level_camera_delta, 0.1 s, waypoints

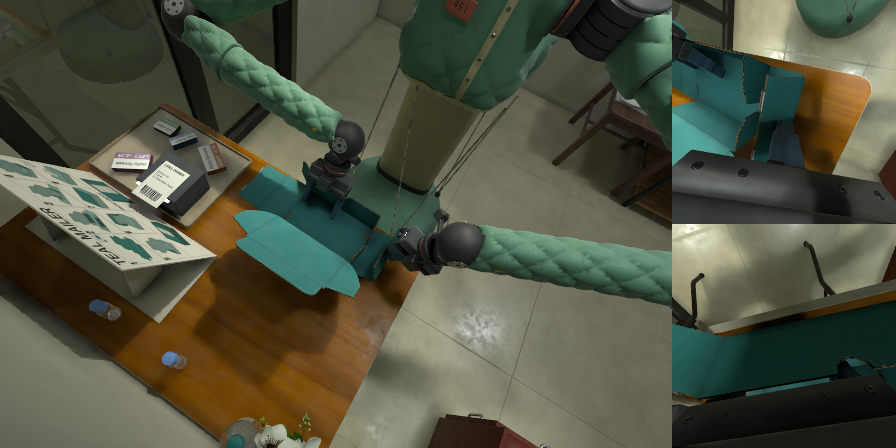R 53 797 456, -22 91 -35, 84 0 -54, 80. L 231 746 301, -37 90 23, 76 43 -49, 0. Base. Camera 1565, 11 89 45, 99 -12 0

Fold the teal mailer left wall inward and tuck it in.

R501510500501500499501 L489484509501501501523 B500500500
